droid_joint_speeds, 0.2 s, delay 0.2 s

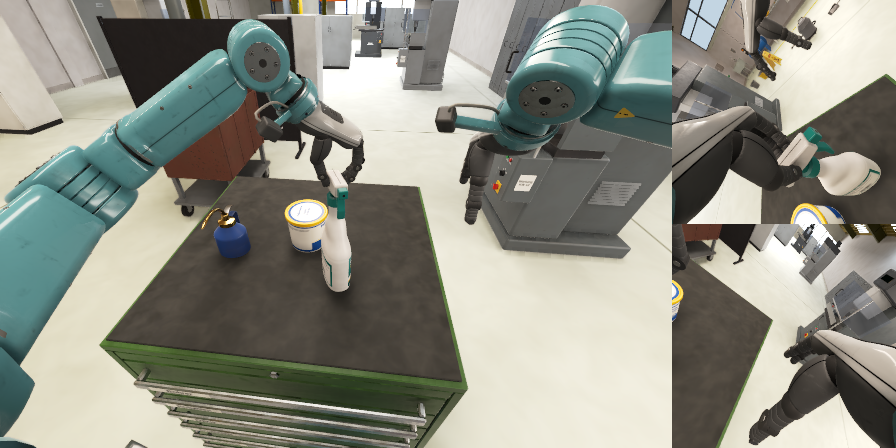R joints 110 22 -91 93 -108 83 -108, 526 -57 289, 0 0 -100, 100 0 0, 96, tips 15 -12 123, 21 106 124, 4 106 125. L joints 84 41 -56 97 82 -81 -8, 516 164 285, 15 9 -98, -54 84 0, 19, tips 16 -28 124, 22 -61 125, 4 -62 126. Torso joints 479. Camera 106 28 528, 74 25 -63, 32 -95 0

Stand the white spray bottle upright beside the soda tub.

[0.00, 0.00, 0.00, -0.01, 0.00, 0.00, -0.01, 0.00, 0.000, 0.000, 0.000, 0.000, 0.000, 0.000, 0.000, 0.000, 0.000, -0.02, 0.29, 0.02, 0.17, -0.24, -0.09, 0.51, 0.96, -0.005, 0.000, -0.001, 0.000, 0.000, 0.000, 0.003, 0.003, -0.005, 0.000]
